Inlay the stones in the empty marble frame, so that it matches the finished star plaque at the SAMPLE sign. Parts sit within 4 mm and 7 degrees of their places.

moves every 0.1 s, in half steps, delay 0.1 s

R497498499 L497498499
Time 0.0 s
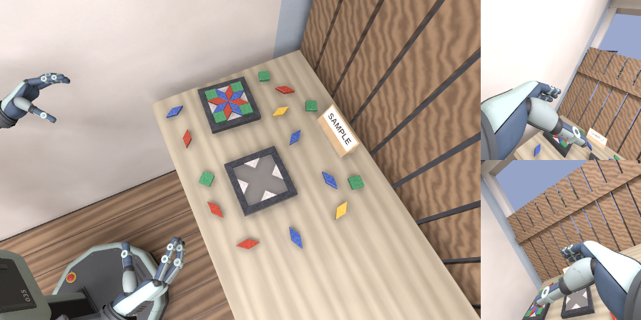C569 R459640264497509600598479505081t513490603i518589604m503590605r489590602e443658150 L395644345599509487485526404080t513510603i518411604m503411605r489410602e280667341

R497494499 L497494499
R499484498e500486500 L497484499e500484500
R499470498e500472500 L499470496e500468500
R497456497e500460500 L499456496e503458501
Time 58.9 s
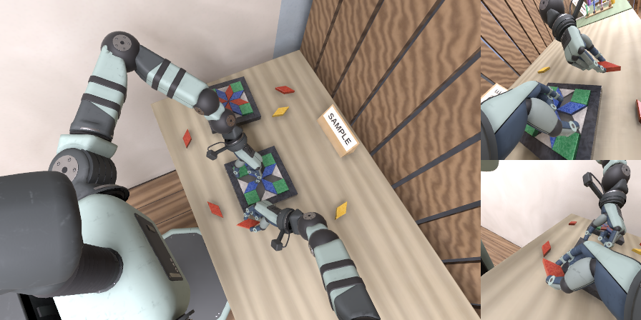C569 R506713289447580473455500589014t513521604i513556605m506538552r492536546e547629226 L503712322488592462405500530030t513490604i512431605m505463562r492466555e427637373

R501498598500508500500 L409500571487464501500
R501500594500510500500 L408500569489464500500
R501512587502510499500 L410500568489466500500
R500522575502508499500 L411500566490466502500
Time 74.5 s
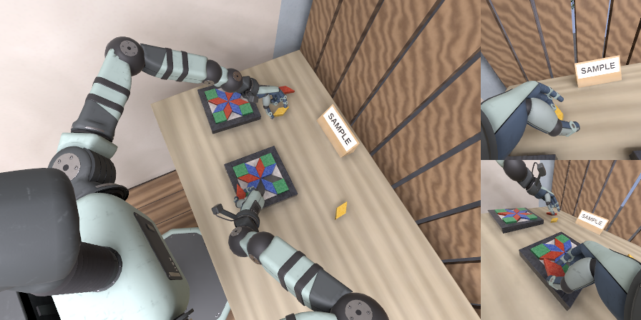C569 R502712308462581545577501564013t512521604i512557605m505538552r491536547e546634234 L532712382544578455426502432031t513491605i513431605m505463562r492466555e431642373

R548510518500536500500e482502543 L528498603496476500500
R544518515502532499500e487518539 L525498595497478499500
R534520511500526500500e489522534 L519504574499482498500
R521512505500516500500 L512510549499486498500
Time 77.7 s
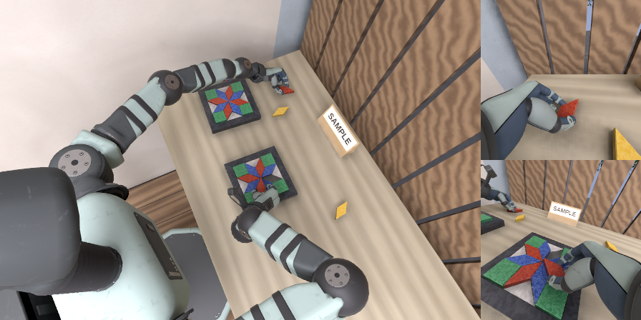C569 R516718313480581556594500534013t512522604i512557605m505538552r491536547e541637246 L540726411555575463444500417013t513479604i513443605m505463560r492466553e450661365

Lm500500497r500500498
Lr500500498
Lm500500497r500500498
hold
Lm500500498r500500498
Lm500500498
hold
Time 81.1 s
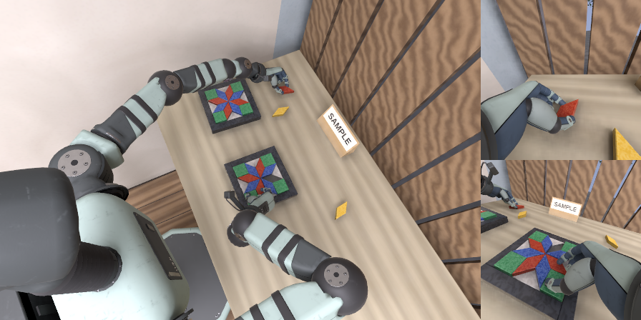C569 R512718310476580554594505534020t512516604i513561605m505536562r492534555e541638246 L540725411555575464444500417013t512479604i512444605m505462553r491464547e450661364

hold
hold
R507480489t500498500i499504500 L498482490
R518460480498502501500t501495500i499509500 L497466482
R536454465498504501500t500495500i499506500 L492444462500498500500
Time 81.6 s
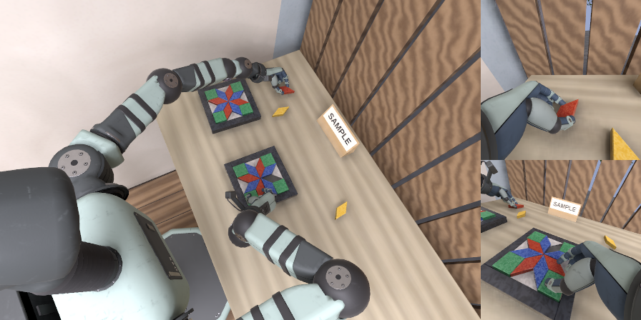C569 R513716309476581554594506534022t512516604i513564606m505536562r492534555e542636245 L540724410555575463444500417013t512479604i512444605m505462553r491464547e449660365

R549466447496504501500t500496500i500503500e531476411 L485434437
R558472433496504501500e535490384 L483444415500496500500
R563472425496502501500i500499500 L483466399501496502500
R563472423 L483488393501496502500
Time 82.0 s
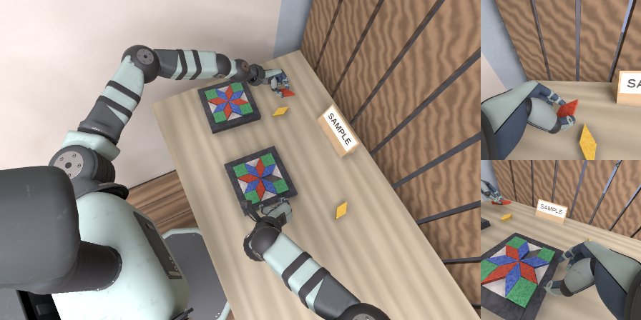C569 R524709298477582552595507531029t512511604i513568605m505536562r492534555e547630229 L538713397556575465447500415013t512479604i512444605m505462553r491464547e438646371

R560472422499500503500 L481496394500496500500e471494507
R557470419501500502500 L479498393500494500500
R552470418503500501500 L479498393500494500500
R547470416504498500500 L479498393499496498500
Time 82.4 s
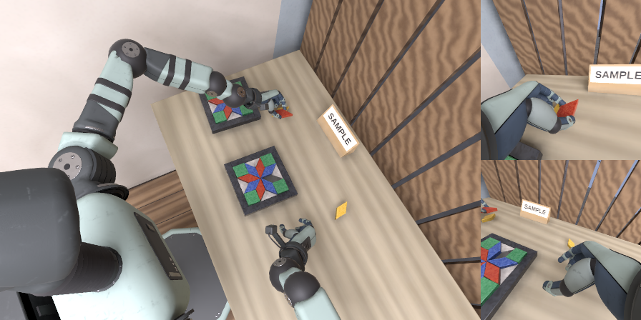C569 R537703282476582552595509531029t512511604i512567606m505536562r492534555e547631196 L534712375556576468450500413013t512479604i512444605m505462553r491464547e431643373

R545470417506498500500 L479500394500496500500
R540470419507498497500 L480500396500494500500
R538470419507498495500 L482498396500494500500
R533472423507498495500 L479500394498496501500
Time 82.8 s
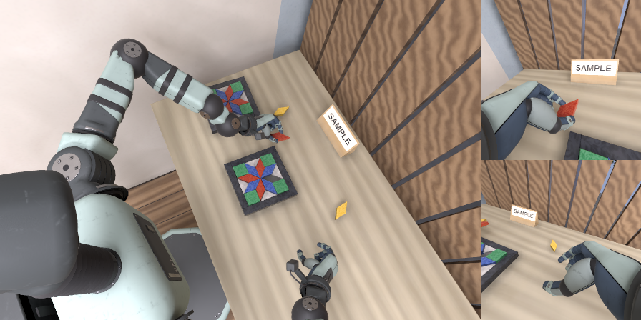C569 R546697265476579556594506532029t512511604i512567606m505536562r492534555e534639165 L530712353558576470454501411013t512479604i512444605m505462553r491464547e433642372

R529474429509498495500 L479502394498496501500
R520480445507498495500 L481510398500494500500e575520472
R510488464503498497500 L482520408500494500500
R504492483501500497500 L486520430500496500500
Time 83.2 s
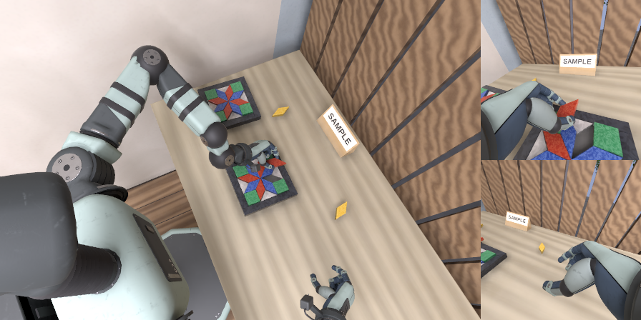C569 R551692252477577559594501534029t512511604i512567606m505536562r492534555e517651150 L526713331559576472457501410013t512479604i512444605m505462553r491464547e445643368

L490514457
L492506479500498500500
hold
hold
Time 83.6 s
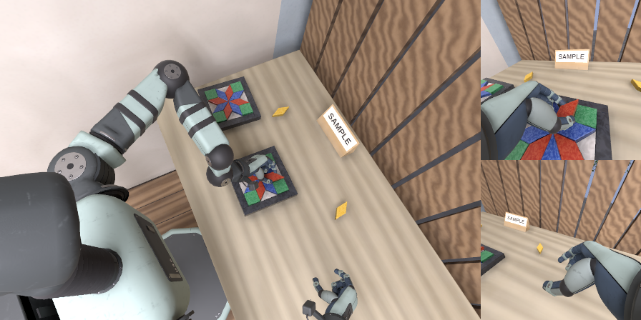C569 R552691251478577560594501534029t512511604i512567606m505536562r492534555e515653149 L524716323560576473458501409013t512479604i512444605m505462553r491464547e456649363

hold
hold
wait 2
R497498503 L496500501t501490498i502511497
hold
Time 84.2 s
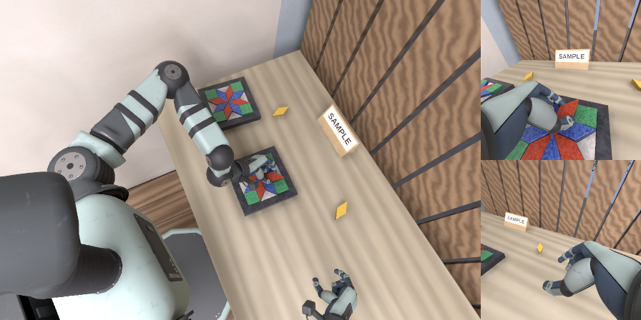C569 R552691251478577560594501534029t512511604i512567606m505536562r492534555e515653148 L524716323560576473458501409013t512479604i512444605m505462553r491464547e456649363

R497498503
hold
hold
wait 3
L496500501499498498500
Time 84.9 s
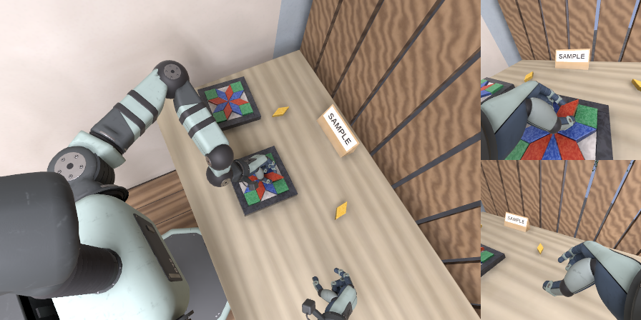C569 R552691251478577560594501534029t512511604i512567606m505536562r492534555e515652149 L524716324560576473459501409013t512479604i513444605m505462553r491464547e456649363

L496502500499496496500
L496506500499496498500
L497506499
L497506499
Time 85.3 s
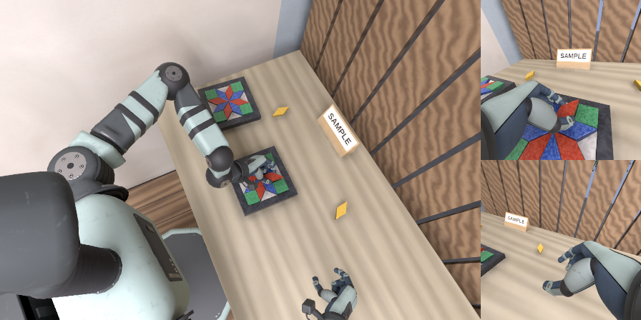C569 R552691251478577560594501534029t512511604i512567606m505536562r492534555e515652149 L524717324561575474461501408013t512479604i513444605m505462553r491464547e457651362

L497506499
hold
hold
hold
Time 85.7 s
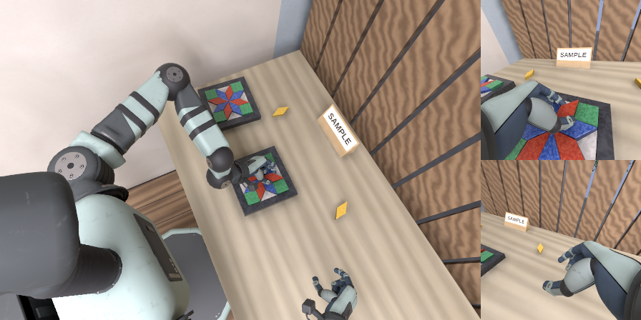C569 R552691251478577560594501534029t512511604i512567606m505536562r492534555e515652149 L524718324561575474461501408013t512479604i513444605m505462553r491464547e457651362

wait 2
Lt501495499i501505499
L496500500t499500500i500501500
Lt500501500i500499500
hold
L498500501t500501500i500499500
Lt499502500i500499500
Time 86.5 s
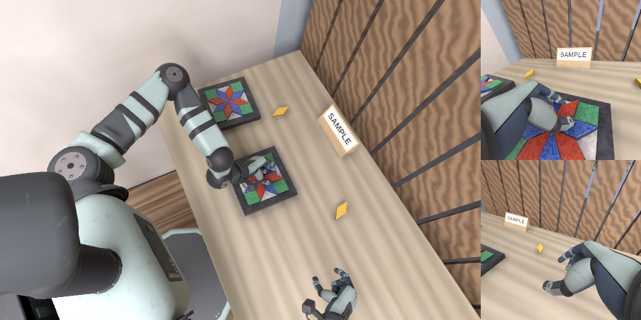C569 R552691251478577560594501534029t512511604i512567606m505536562r492534555e515652149 L524718324561575474461501408015t513480604i513442605m505462553r491464547e457651362

Lt499504500i500497500
Lt499504500
Lt499505500
hold
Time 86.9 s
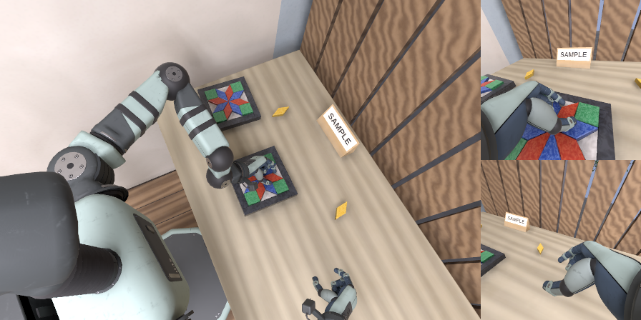C569 R552691251478577560594501534029t512511604i512567606m505536562r492534555e515652149 L524718324561575474461501408019t513482604i513439605m505462553r491464547e457651362

hold
Lt498503500
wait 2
L496496495
L495492491498500501500t498501500
L492492486494500502500
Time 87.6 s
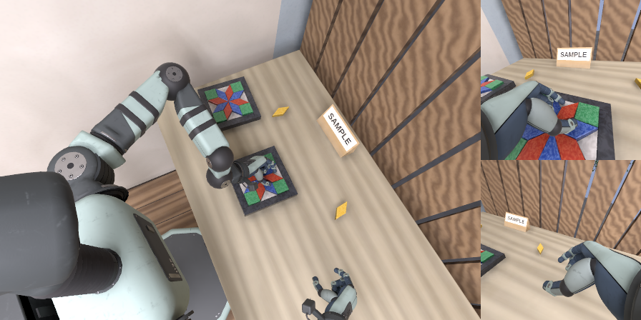C569 R552691251478577560594501534029t512511604i512567606m505536562r492534555e515652149 L524718324561575474460501408022t512486604i513439605m505462553r491464547e457651362

L492492484493500503500t501498500m500501504r500501503
L492496484493500503500i500499500m500502506r500501504
L493502488m500501506r500501504e501512497
L495506491r501501504
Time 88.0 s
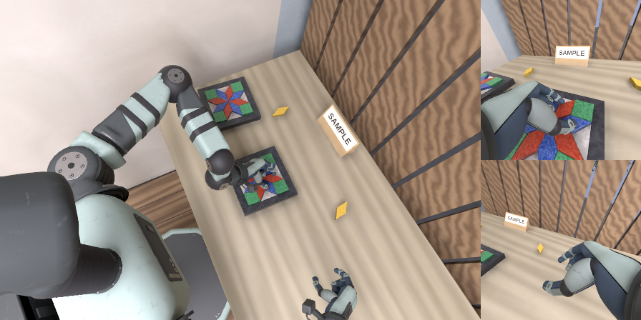C569 R552691251478577560594501534029t512511604i512567606m505536562r492534555e515652149 L523717320560575471460496408022t512485604i513436606m505464556r491465550e458652361

L496508495i500505499
L497508497498500501500
Li500507499
L496504495i500509499
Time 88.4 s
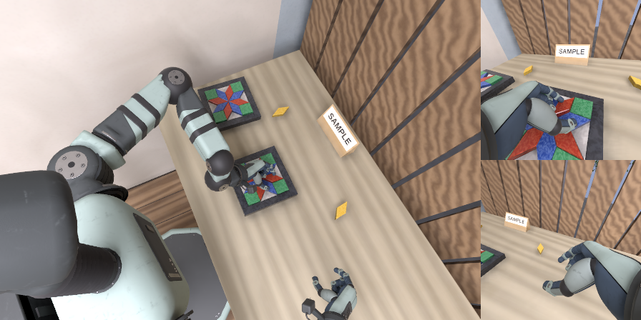C569 R552691251478577560594501534029t512511604i512567606m505536562r492534555e515652149 L523718320560575471461495408023t512484604i513433605m505464559r492466553e458654361

L496502495i500510499
Li501510499
Li501511499
Li501512499
L492492497500502500500t501505501i501507500m500500502r500500501
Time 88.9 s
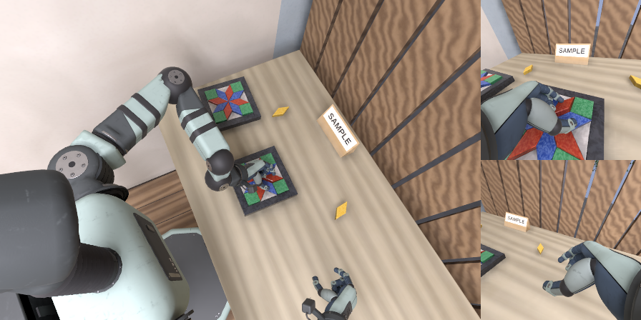C569 R552691251478577560594501534029t512511604i512567606m505536562r492534555e515652149 L523719320560575471461495408023t512484604i512433605m505464559r492466553e457654361

L487474501500508500500
L478470508500516500500m500500502r500500502
L467474521501522502500t500502500i500505500
L463478531502528499500i500496500m500500501
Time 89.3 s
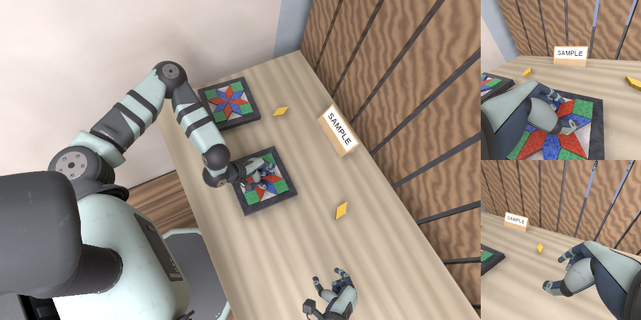C569 R552692251478577560594501534029t512511604i512567606m505536562r492534555e515652149 L521715321558575468456495410025t513488605i513439605m505464561r492466555e452650365

L458476537501534497500i500494500
L456476542501536497500i500494500e355500529
L455476540503538497500
L455476539503538497500
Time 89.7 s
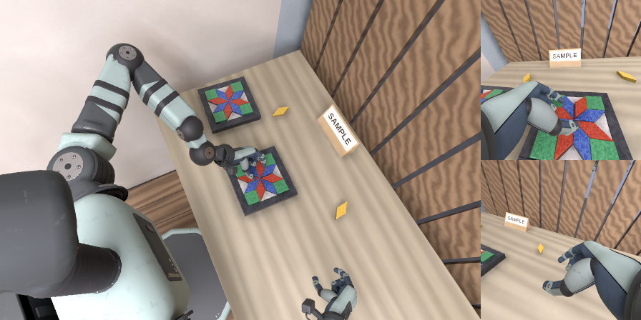C569 R552691251478577560594501534029t512511604i512567606m505536562r492534555e515652149 L512711327549576456437496422028t513489605i513434605m505464562r492466555e425647374

L453476539504538499500
L452480537504538499500
L454482537502538499500
L455480539503538501500
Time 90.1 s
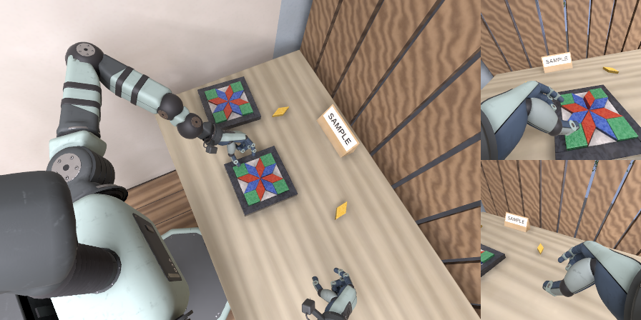C569 R552691251478577560594501534029t512511604i512567606m505536562r492534555e515652149 L502707335536576446418498442029t513489605i513433606m505464562r492466556e403645373

L455480539503538501500
L455480534502538499500
L457482533502536499500
L464484529503530501500
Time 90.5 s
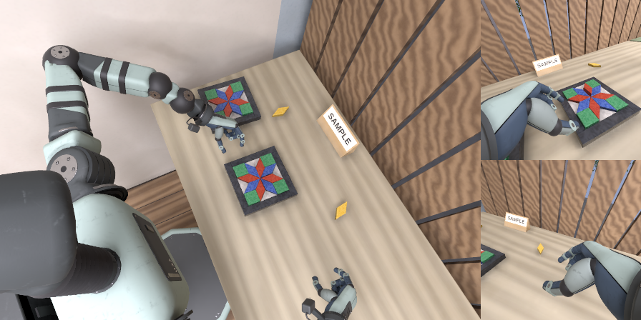C569 R552691251478577560594501534029t512511604i512567606m505536562r492534555e515652149 L493703343521577440406499467029t513489605i513433606m505464562r492466556e392645370

L472488521503522501500
L483490511500514500500
L491496504
L497498499500502500500
